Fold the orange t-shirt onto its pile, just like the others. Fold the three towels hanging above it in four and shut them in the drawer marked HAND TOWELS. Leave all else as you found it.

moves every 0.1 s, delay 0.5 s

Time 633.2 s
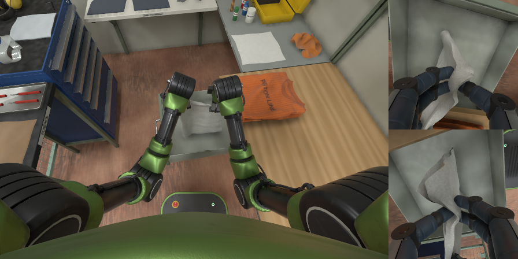C564 R524667352491600504497504400000t500494642i512509646m488509645e551655260 L491667355507600506471497596000t500506642i512493644m488492645e459652266 E500564

R505518472 L503518469
R504518473 L503519470
R503518476 L503519472
R503518478499500500500 L503520474
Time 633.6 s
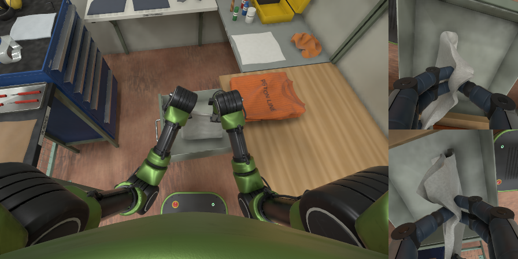C564 R525674344491599504497504400000t500494642i512509646m488509645e554656250 L492674347507600506471497596000t500506642i512493644m488492645e456655257 E500564

R503518481 L502520475
R503518482498500500500 L502521476499500500500
R502518484498500500500 L502521477498500499500
R502517485497500500500 L502521479497500499500
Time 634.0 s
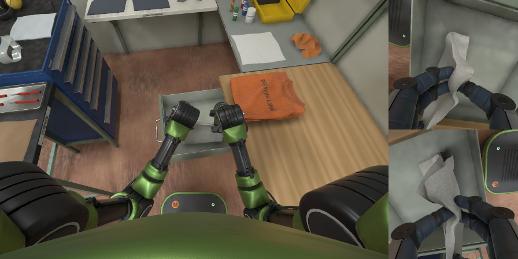C564 R526680335491599504497504400000t500494642i512509646m488509645e558657239 L493680338507600506471497596000t500506642i512493644m488492645e451656249 E500564

R502516487497500500500 L502520481496500499500
R502514489497500500500 L502519482496500499500
R501512491497500500500 L501516485497500499500
R501510493497500500500 L501514488497500499500
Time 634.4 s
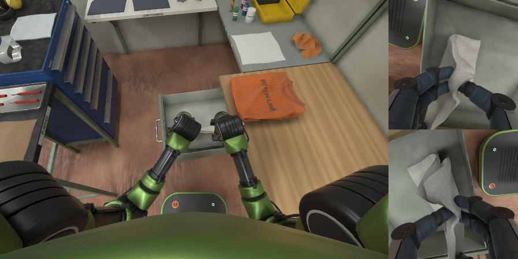C564 R527686328491600503497503400000t500494642i512509646m488509645e561656231 L495687329507600506471497596000t500506642i512493644m488492645e447657242 E500564

R500508495 L501511490
R500506496498500500500 L501509492498500499500
R500504497 L500506494
R500502498 L500504496
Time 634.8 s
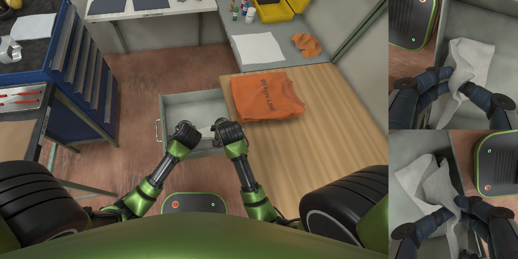C564 R528693323491600499497499400000t500494642i512509646m488509645e562656227 L496695322508600501471501596000t500506642i512493644m488492645e444657238 E500564

hold
hold
hold
hold
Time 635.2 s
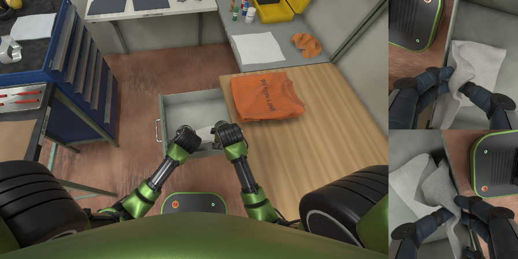C564 R528697321491600496497496400000t500494642i512509646m488509645e563656226 L496699318509600499471504596000t500506642i512493644m488492645e442657236 E500564

hold
hold
L499500500
hold
hold
L499499499
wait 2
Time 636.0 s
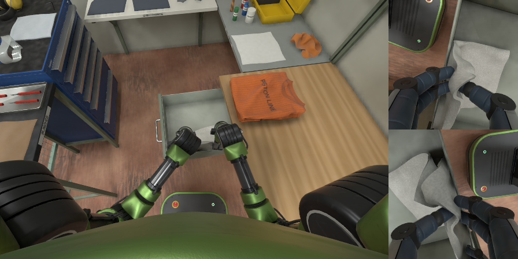C564 R528697321491599495497495400000t500494642i512509646m488509645e563656226 L496701317510599498471505596000t500506642i512493644m488492645e442657236 E500564

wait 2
R500500500 L500500500
R500500501499500500500 L500500501499500500500
R500500503 L499500502
R500500506498499500500 L499500504498499500500
R499500509497499500500 L499501506497499500500
R498501511496500499500 L498502509496500500500
R498502514496500499500 L498504510496500499500
